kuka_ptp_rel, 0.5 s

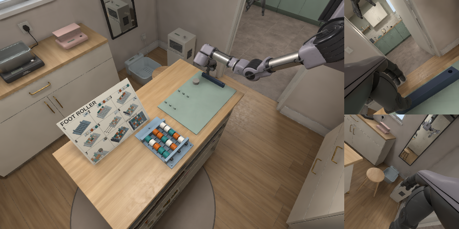R joints -30 114 127 40 -33 81, 488 -387 1202, 0 0 -100, 100 0 0, 96, tips 15 -12 123, 26 105 124, 5 106 125, -16 106 122, -40 102 103. L joints 34 -9 57 40 -91 -89, 544 49 936, -1 -17 -99, 8 98 -17, 38, tips 15 -20 124, 23 -73 125, 5 -73 125, -11 -40 66, -27 -38 59. Torso joints 782. Base. Camera 152 1039 1837, 35 -47 -81, -80 -60 0

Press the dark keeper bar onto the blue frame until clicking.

R: PTP_REL {A1 -0.03, A2 0.30, A3 -0.20, A4 0.00, A5 0.27, A6 0.19}
L: PTP_REL {A1 0.45, A2 0.04, A3 -0.98, A4 0.08, A5 0.50, A6 -0.38}
SET_base({forward -2.7, left 0.7, turn_left -0.05})
